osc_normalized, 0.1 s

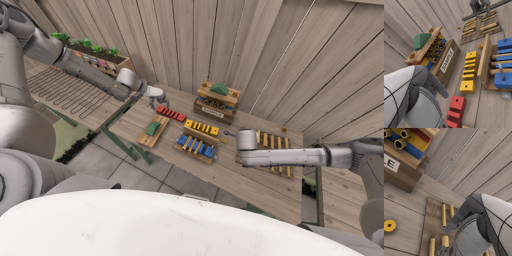R 498 -200 135, -1 -7 -100, 86 -51 3, 14, tips 15 30 134, 16 73 135, 6 47 80, -11 44 71. L 606 295 204, 0 0 -100, -47 88 0, 41, tips 12 -11 134, 16 -91 136, 7 -47 80, -11 -43 71. Base. Camera 126 14 769, 54 11 -83, 19 -98 0

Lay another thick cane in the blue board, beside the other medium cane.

[0.018, -0.051, -0.020, 0.004, -0.005, -0.175, 0.73, 0.000, 0.000, 0.000, 0.000, 0.000, 0.000, 0.000, 0.000, 0.000, 0.000, 0.000, 0.000, 0.000, 0.000, 0.000, 0.000, 0.000, 0.000, 0.20, 0.000, 0.000, 0.000, 0.000, 0.000, 0.000, 0.000, 0.000, 0.000, 0.000, 0.000, 0.000, 0.000, 0.000, 0.000]
